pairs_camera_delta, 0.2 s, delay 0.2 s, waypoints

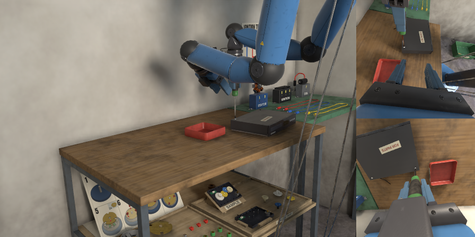R 244 -141 1479, 5 97 24, -68 21 -70, 30. L 172 -111 1340, 58 56 59, 63 16 -76, 50. Base. Camera 427, -4 -97 -24

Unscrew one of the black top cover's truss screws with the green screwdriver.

R: position x=+0 y=-5 z=-1 rotation rx=+0.3 ry=+6.7 rz=+1.8 grip=-30 | L: position x=+0 y=+0 z=+1 rotation rx=+0.0 ry=-0.5 rz=-0.3 | base forward=+0 left=+0 turn_left=+0.0
